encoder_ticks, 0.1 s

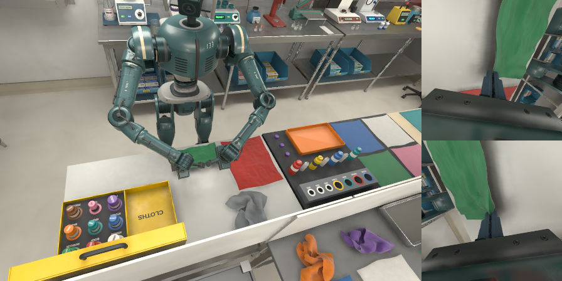R joints 61 25 -86 73 86 -91 -42, 418 -132 33, -42 0 -91, 91 0 -42, 2. L joints 64 15 -90 67 88 -90 -39, 418 69 35, -41 2 -91, -91 2 41, 2. Torso joints 488. Base. Camera 961 -267 961, -57 28 -77, 30 94 13
2748,2330,1073,2877,3025,1007,1567,2,2780,2216,1021,2809,3054,1023,1605,2,488,0,0,2048

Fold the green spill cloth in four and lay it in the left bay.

2754,2289,1075,2786,3017,1009,1518,0,2782,2176,1026,2710,3048,1027,1545,0,488,0,0,2048
